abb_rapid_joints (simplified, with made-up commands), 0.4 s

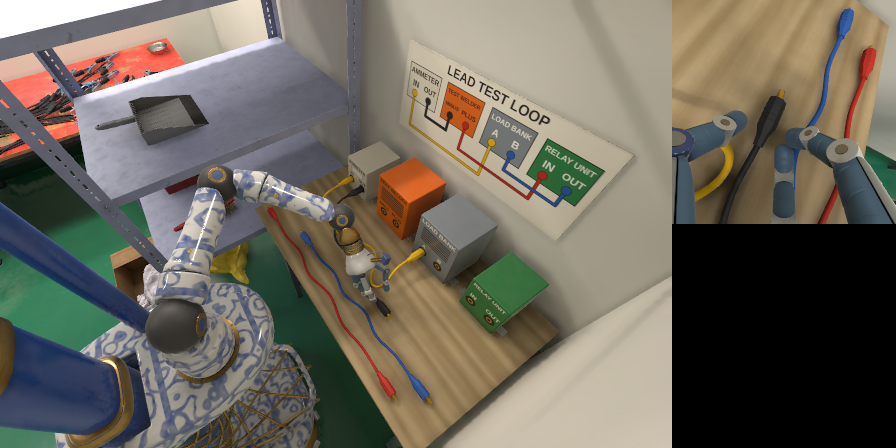R joints -58 75 -71 106 39 46 159, 506 -86 859, 0 -65 -76, -100 0 1, 27, tips 0 -45 146, 8 5 147, -8 5 146. Torso joints 527. Base. Camera 246 -379 1708, 29 54 -79, 85 -52 -5
MoveAbsJ [-58.1,75.1,-71.4,106.1,39.0,46.1,159.4], v10, fine, tool0;
g_MoveTo 26.6;
Set_thumb [0.0,-44.8,146.5];
Set_index [8.5,4.7,146.9];
Set_middle [-8.2,4.8,146.2];
Set_torso [527.4];
Set_base [0.0,0.0,0.0];

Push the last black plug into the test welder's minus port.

MoveAbsJ [-57.1,75.6,-70.7,105.8,39.4,45.7,159.4], v20, fine, tool0;
Set_thumb [0.0,-44.7,146.5];
Set_index [8.9,5.0,146.1];
Set_middle [-8.2,4.9,146.2];
Set_base [0.2,0.0,0.0];
